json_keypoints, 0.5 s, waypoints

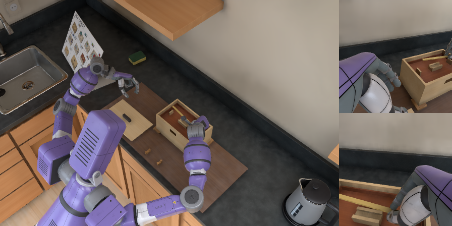R 664 -55 171, 2 55 -83, 100 -7 -2, 0, tips 15 35 124, 16 54 126, 6 44 67, -10 41 59. L 543 267 234, -10 -58 -81, -99 17 0, 38, tips 15 -20 124, 24 -74 125, 6 -73 125, -10 -40 66. Base. Camera -142 -720 1596, 43 44 -79, 72 -69 1
{"right": {"points": [660.9, -121.1, 271.0, 653.8, -54.3, 171.0, 673.8, -55.6, 170.7], "thumb": [15.0, 35.4, 124.4], "index": [16.2, 54.0, 126.0], "middle": [6.3, 44.2, 66.7], "ring": [-9.9, 41.4, 59.1]}, "left": {"points": [554.7, 337.0, 331.1, 513.8, 272.1, 234.3, 571.3, 262.3, 234.2], "thumb": [15.0, -20.0, 124.4], "index": [23.9, -73.6, 125.5], "middle": [5.9, -73.1, 125.0], "ring": [-9.8, -40.2, 65.6]}, "base": [0.0, 0.0, 0.000]}

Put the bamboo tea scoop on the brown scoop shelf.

{"right": {"points": [660.7, -122.0, 259.0, 654.0, -55.3, 158.9, 674.0, -56.4, 158.9], "thumb": [15.9, 42.1, 122.6], "index": [17.0, 45.9, 123.3], "middle": [6.3, 44.3, 66.6], "ring": [-9.8, 41.1, 59.1]}, "left": {"points": [554.6, 337.0, 330.9, 513.9, 272.0, 234.2, 571.0, 262.3, 234.0], "thumb": [14.9, -20.6, 124.4], "index": [23.8, -73.7, 125.5], "middle": [5.9, -73.0, 125.0], "ring": [-9.8, -40.5, 65.0]}}
